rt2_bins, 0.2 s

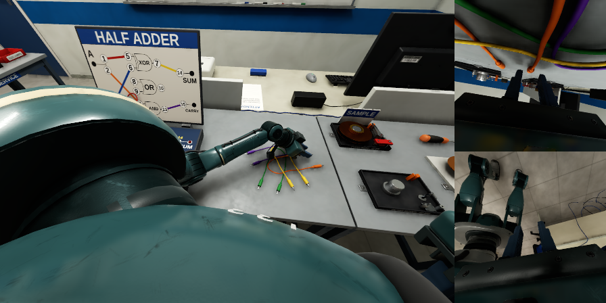R 254 -133 270, -28 -17 -94, 53 -85 -1, 30. L 613 129 27, 61 -53 -59, 65 76 0, 30. Base. Head 45 50. Camera 84 54 535, 46 45 -77, 70 -71 0

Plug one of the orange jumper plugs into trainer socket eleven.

0 128 128 128 128 128 128 186 128 128 125 128 128 128 186 128 128 128 128 128
